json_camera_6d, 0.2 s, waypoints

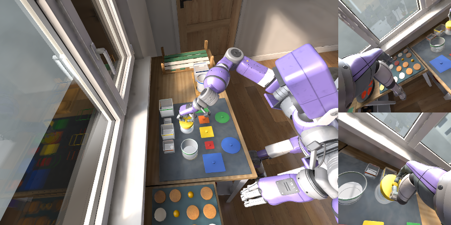R 97 50 914, 8 63 77, -98 -9 18, 4, tips 18 34 106, 18 60 108, 6 46 62, -10 43 55. L 290 247 498, 14 62 77, 99 -12 -8, 96, tips 15 12 123, 21 -106 124, 4 -106 125, -13 -107 122. Base. Camera 915, -13 -62 -77
{"right": {"position": [0.097, 0.050, 0.914], "rotation": [-0.181, 0.773, -0.608, -0.980, -0.089, 0.179], "gripper": 0.004, "thumb": [0.018, 0.034, 0.106], "index": [0.018, 0.060, 0.108], "middle": [0.006, 0.046, 0.062], "ring": [-0.010, 0.043, 0.055]}, "left": {"position": [0.290, 0.247, 0.498], "rotation": [-0.047, -0.775, 0.630, 0.990, -0.122, -0.076], "gripper": 0.096, "thumb": [0.015, 0.012, 0.123], "index": [0.021, -0.106, 0.124], "middle": [0.004, -0.106, 0.125], "ring": [-0.013, -0.107, 0.122]}, "base": [0.000, 0.000, 0.000]}

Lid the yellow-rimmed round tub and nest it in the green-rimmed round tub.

{"right": {"position": [0.097, 0.081, 0.875], "rotation": [-0.191, 0.767, -0.613, -0.978, -0.095, 0.187], "gripper": 0.000, "thumb": [0.018, 0.040, 0.102], "index": [0.020, 0.052, 0.104], "middle": [0.006, 0.045, 0.063], "ring": [-0.010, 0.043, 0.056]}, "left": {"position": [0.290, 0.246, 0.498], "rotation": [-0.047, -0.776, 0.629, 0.990, -0.121, -0.076], "gripper": 0.096, "thumb": [0.015, 0.012, 0.123], "index": [0.021, -0.106, 0.124], "middle": [0.004, -0.106, 0.125], "ring": [-0.013, -0.107, 0.122]}, "base": [0.000, 0.000, 0.000]}
